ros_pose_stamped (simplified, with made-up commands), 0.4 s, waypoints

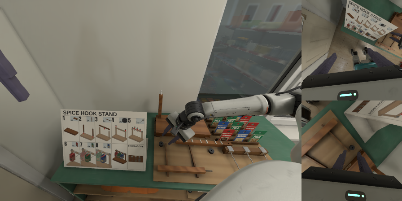R 406 -300 874, 32 14 -94, 94 10 33, 44. L 414 151 1279, 0 0 -100, 0 -100 0, 128. Base. Head -30 36. Camera 146 -44 1385, 70 -41 -59, -50 -87 0
right_pose: {position: {x: 0.4061, y: -0.2998, z: 0.8744}, orientation: {x: 0.650, y: 0.739, z: 0.157, w: 0.075}}
right_gripper: {position: 0.0440}
left_pose: {position: {x: 0.4139, y: 0.1506, z: 1.2788}, orientation: {x: 1.000, y: 0.000, z: 0.000, w: 0.000}}
left_gripper: {position: 0.1280}
base: {forward: 0.0000, left: 0.0000, turn_left: 0.000}
head: {pan: -0.525, tilt: 0.628}

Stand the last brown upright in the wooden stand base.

right_pose: {position: {x: 0.3485, y: -0.2750, z: 0.8762}, orientation: {x: 0.747, y: 0.612, z: 0.254, w: -0.051}}
left_pose: {position: {x: 0.4138, y: 0.1505, z: 1.2788}, orientation: {x: 1.000, y: 0.000, z: 0.000, w: 0.000}}
base: {forward: -0.0002, left: 0.0000, turn_left: 0.000}
head: {pan: -0.523, tilt: 0.628}
